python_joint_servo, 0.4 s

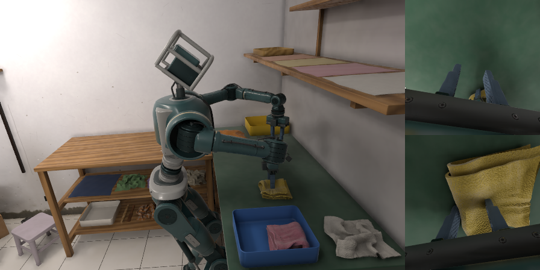R joints 78 11 -104 84 -102 84 -96, 429 -31 19, -3 -18 -98, -12 -98 19, 45. L joints 94 33 -95 84 94 -87 -89, 524 160 183, 0 0 -100, 64 -77 0, 41. Torso joints 390. Base. Camera 40 -1087 723, 6 93 -36, 99 -9 -7
right.servo_j([1.356, 0.184, -1.814, 1.469, -1.775, 1.460, -1.682])
right.gripper.move(0.045)
left.servo_j([1.645, 0.577, -1.663, 1.474, 1.637, -1.522, -1.555])
left.gripper.move(0.041)
torso.move(0.390)
base.move(0.000, 0.000, 0.000)

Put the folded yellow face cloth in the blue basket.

right.servo_j([1.353, 0.202, -1.815, 1.482, -1.780, 1.449, -1.684])
right.gripper.move(0.032)
left.servo_j([1.645, 0.576, -1.663, 1.471, 1.638, -1.522, -1.557])
